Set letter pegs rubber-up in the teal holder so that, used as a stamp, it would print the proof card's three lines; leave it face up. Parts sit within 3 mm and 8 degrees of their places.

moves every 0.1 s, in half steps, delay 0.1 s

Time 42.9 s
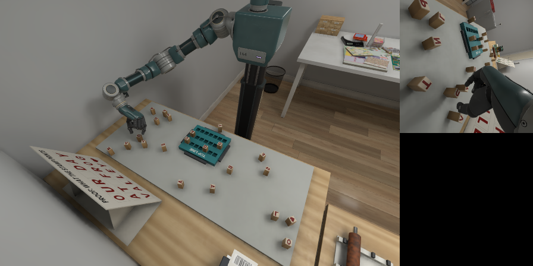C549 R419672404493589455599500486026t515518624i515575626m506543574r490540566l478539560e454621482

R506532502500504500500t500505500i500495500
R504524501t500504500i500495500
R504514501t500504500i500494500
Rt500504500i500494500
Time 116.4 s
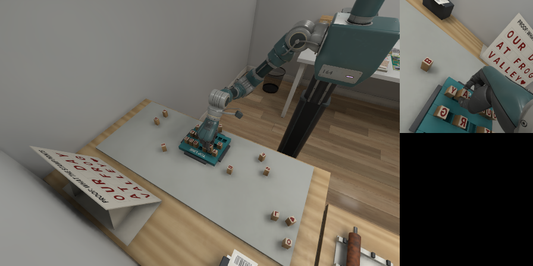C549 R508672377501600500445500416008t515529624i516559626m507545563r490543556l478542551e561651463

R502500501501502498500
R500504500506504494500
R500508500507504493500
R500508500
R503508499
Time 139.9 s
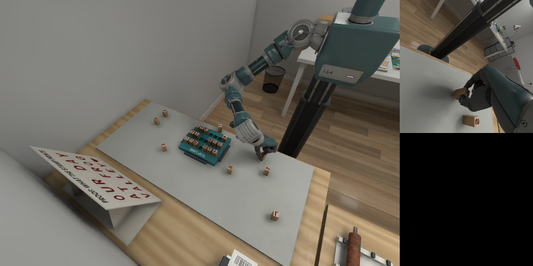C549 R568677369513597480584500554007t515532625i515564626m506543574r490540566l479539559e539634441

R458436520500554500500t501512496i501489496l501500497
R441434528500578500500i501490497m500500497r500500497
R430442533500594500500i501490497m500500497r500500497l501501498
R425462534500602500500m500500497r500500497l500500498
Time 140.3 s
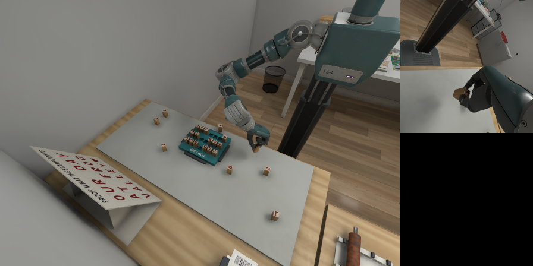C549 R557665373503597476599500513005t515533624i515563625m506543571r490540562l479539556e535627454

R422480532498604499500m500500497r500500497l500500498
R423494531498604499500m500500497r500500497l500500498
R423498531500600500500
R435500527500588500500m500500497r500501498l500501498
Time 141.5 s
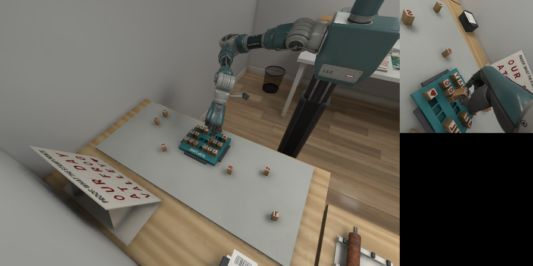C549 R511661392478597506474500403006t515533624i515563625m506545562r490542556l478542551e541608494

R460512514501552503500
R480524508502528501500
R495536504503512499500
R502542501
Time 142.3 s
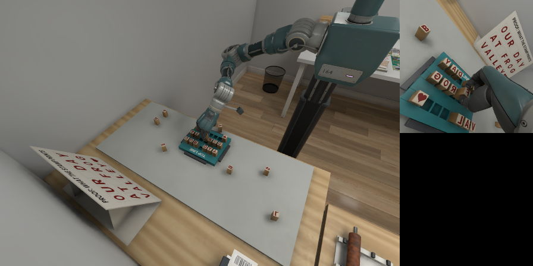C549 R504671395480597514445501417006t515533624i515563625m506545562r490543556l478542551e545620489

hold
hold
hold
R503500502496498502500
R507504504492496505500
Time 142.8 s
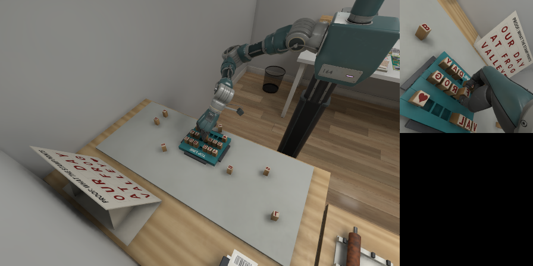C549 R504672395480597513445500417006t515533624i515563625m506545562r490543556l478542551e546621489

R507506507491496506500
R505508503
R503508499
R503510499
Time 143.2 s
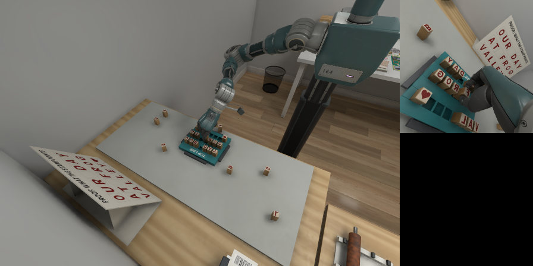C549 R504673396477597508446494416006t515533624i515563625m506545562r490543556l478542551e549622492

R503510499
R502510501
R502510501
R503510499
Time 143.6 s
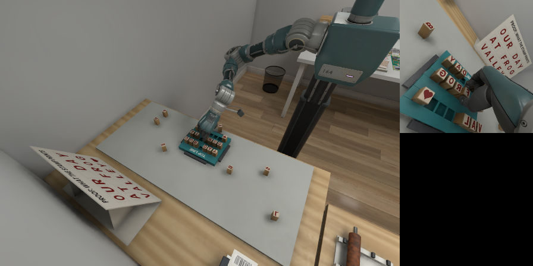C549 R504676395477597508447494416006t515533624i515563625m506545562r490543556l478542551e550624492

R503506499
R503502499
hold
hold
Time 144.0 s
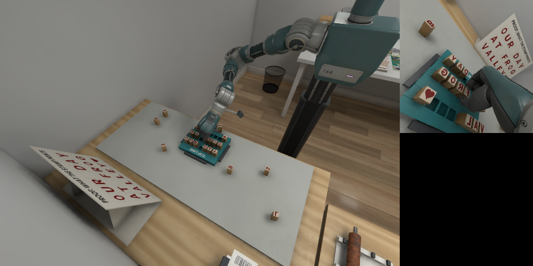C549 R504677395477597508446494416006t515533624i515563625m506545562r490543556l478542551e550624492

Rt500510497
Rt500505499i501495499
R502498501t501500500i500501500
Rt500499500
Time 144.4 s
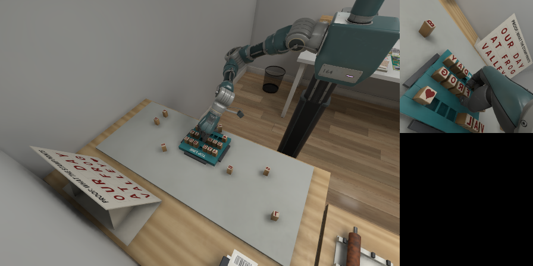C549 R504677395477597508447494416006t515533624i515563625m506545562r490543556l478542551e550624492

Rt500498500i500501500
R503498499t500498500i500502500
R503496499t500497500i500503500
R503486499t500490500i500509500m500500503r500499502l500500502
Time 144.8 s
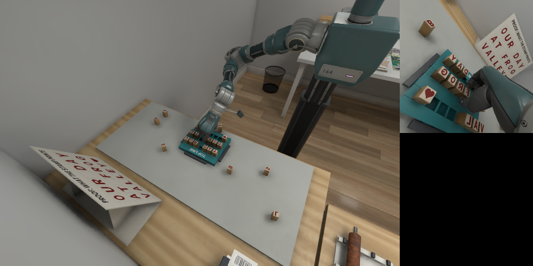C549 R504677396477597508446494416010t515530624i515565625m506545563r490543556l478542551e550624492

R503476499t500488500i500510500m500499506r500498506l501498505
R504462501t500490500i500507500r500498504l500498503
R507452497i500503500m500500506r500497504l501498505
R515452481499498497500m500500505r500499505l501499504
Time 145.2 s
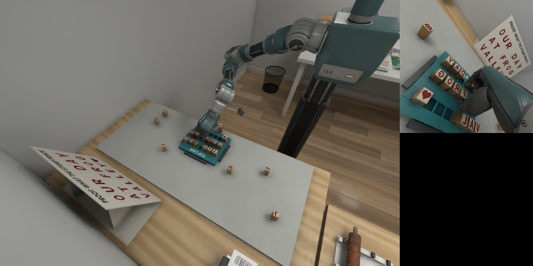C549 R504673396477597508446494416025t515519624i515575625m506544568r490541560l478540555e549622492

R528464461m500499505l501499504
R548480431499496494500r500501503
R565492404497494493500r500500502l500500501
R576498385497494491500r500500501
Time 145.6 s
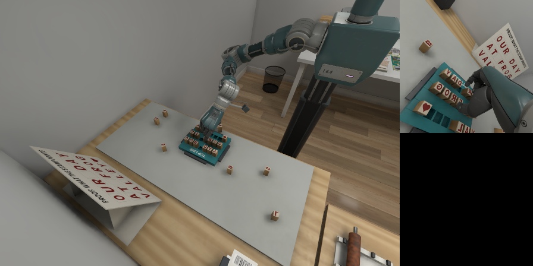C549 R510666388479597507448495415027t515517624i515576625m506543573r490540565l479539559e545623487

R583500377497494491500
R586498372497492491500
R588498373497492491500
R587498375497492491500
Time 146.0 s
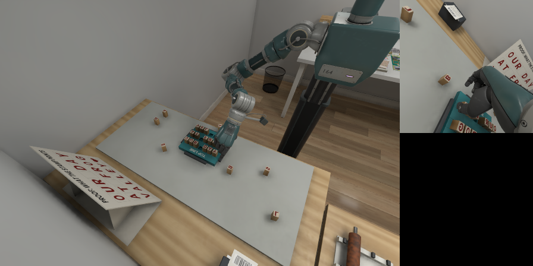C549 R526666363485599505451497413027t515517624i515576625m506543574r490540566l479539560e545637462

R584498376497492491500
R584498376497492491500
R585498374497492491500
R587502375498492492500
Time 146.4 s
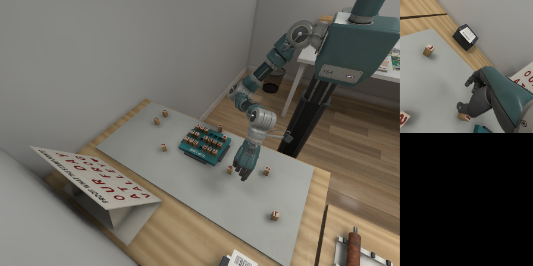C549 R543666336492600502456499410027t515517624i515576625m506543574r490540566l479539560e551645435

R582506379497492493500
R571516396495494492500
R558522416497496493500
R538524449498498496500e519492460
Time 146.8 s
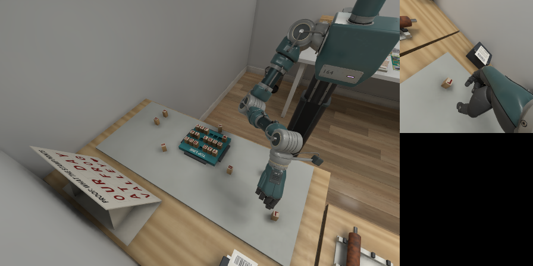C549 R560667311498600501461500408027t515517624i515576625m506543574r490540566l479539560e561645412

R519518474e501490484
R506512494498500499500e494494498
hold
hold
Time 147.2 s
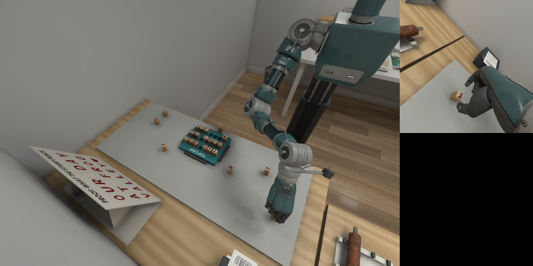C549 R565671303500600500462500407027t515517624i515576625m506543574r490540566l479539560e563643406

hold
R501510498t500503500i500498500
R501522498500498500500t500505500i500496500
R501532498t500505500i500496500
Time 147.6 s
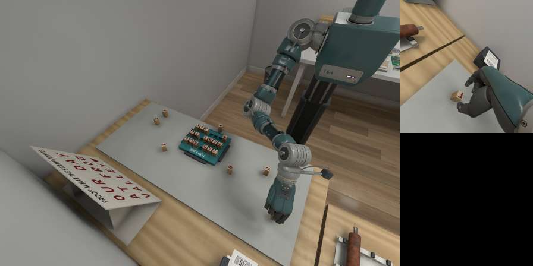C549 R565673303500600500462500407025t515519624i515575625m506543574r490540566l479539560e563644406

R502532501500498500500t500505500i500496500
R502524501t500504500i500496500
R502514501t500504500i500496500
Rt500504500i500496500
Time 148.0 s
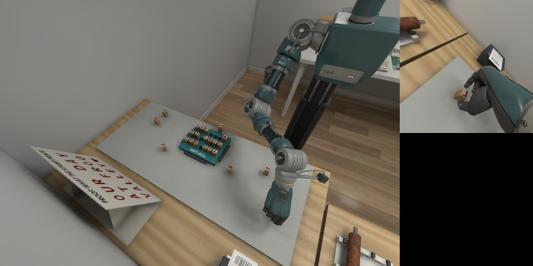C549 R564678303500600500464500407017t515524624i515570625m506543574r490540566l479539560e564645407

Rt500504500i500496500
Rt500505500i500496500
Rt500505500i500496500
Rt500504500i500496500
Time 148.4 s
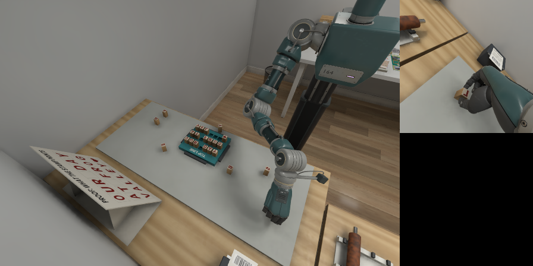C549 R564679303500600500464500407010t515529625i516566625m506543574r490540566l479539560e564645407

R502496501t500505500i500495500
R500486507t500501500i500499500
R495470516t500505498i500495498m500500499r500500499l500500499
R481450540500502500500t501510497i501491497m500500497r500500497l501500497
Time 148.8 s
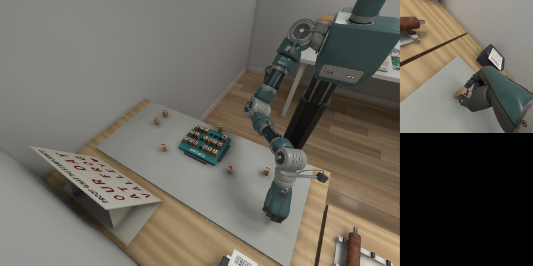C549 R564677304500600500464501407007t515531625i515564626m506543574r490540566l479539560e564645408

R466434566500504500500t501512496i502489496
R451430597500506500500m500500497r500500497l501501497
R441436616500506500500m500500497r500500497l501500497
R436456628500508500500m500500497
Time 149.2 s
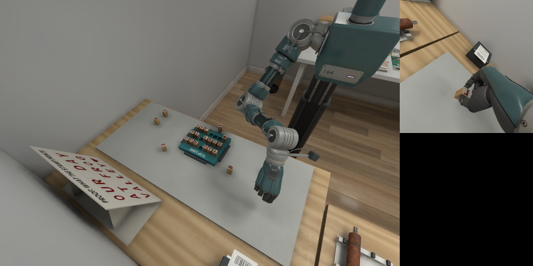C549 R556664319500600500460500408005t515533624i516563625m506543570r490540562l479539556e557645417

R435474629502508501500m500500497r500500497l500500498
R435488629503508499500
R433496631503506499500m500500497r500501497l500500498
R433500631501506498500
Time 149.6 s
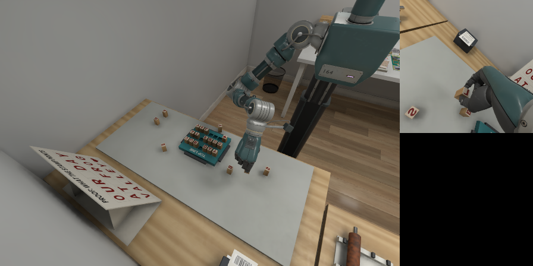C549 R542660346500600500455500411005t515533624i516563625m506544567r490540559l479539554e548643441

R433500631500508500500m500500497l500501498
R435498629502508501500
R436498628502508501500m500501498r499501499
R436500623500508500500
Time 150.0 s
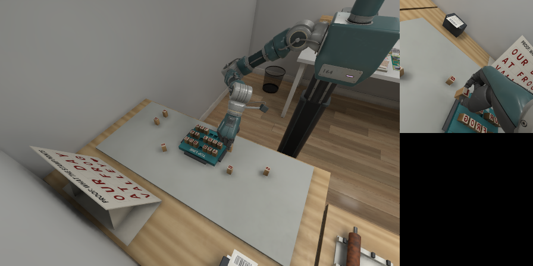C549 R528660373500600500451500413005t515533624i516563625m506544564r490541557l479540552e544633471

R438504620501508498500m500501499r500501499l500501499e534444613
R444516611503506499500
R449532600502506501500
R461544575r499502499l500501500
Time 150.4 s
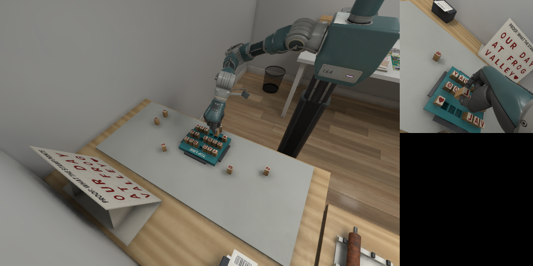C549 R515662397500600500447500415006t515533624i516563625m506545563r490542556l478541551e550622494

R477546547502504501500
R490540520
R498530506
R503516499
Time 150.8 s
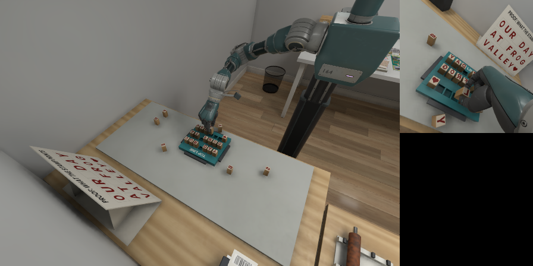C549 R510671406500600500445500417006t515533624i516563625m506545563r489543556l478542551e558623500

hold
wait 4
R501498498
hold
R501500498
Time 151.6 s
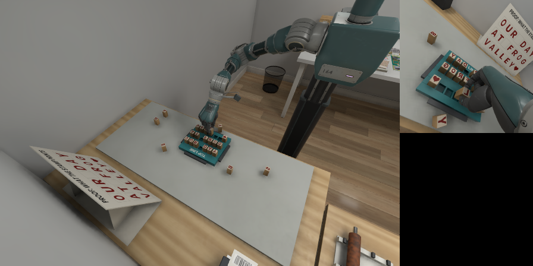C549 R510672406500600500445500417006t515533624i516563625m506545563r489543556l478542551e559624500

hold
hold
hold
R503502502496500502500
R506506506493502503500
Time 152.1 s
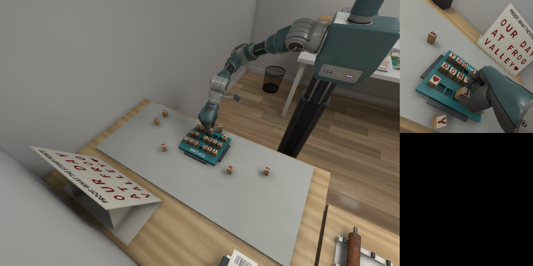C549 R510672405500600500445500417006t515533624i516563625m506545563r489543556l478542551e558624500

R506508506
R503508502
R502510501499500502500
R503512499
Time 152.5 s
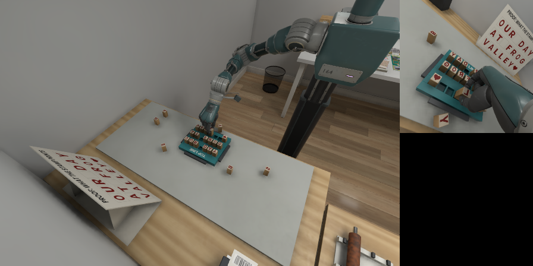C549 R510674406499600497444497417006t515533624i516563625m506545563r489543556l478542551e561626501

R503512499
R503510499
R503510499
R503510499
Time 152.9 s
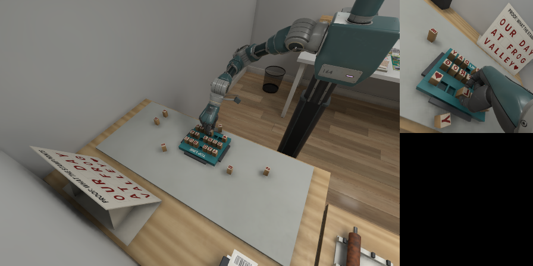C549 R511676406498600497444497417006t515533624i516563625m506545563r489543556l478542551e562627501

hold
hold
Rt502510497i501491498
Rt501504499i500496499
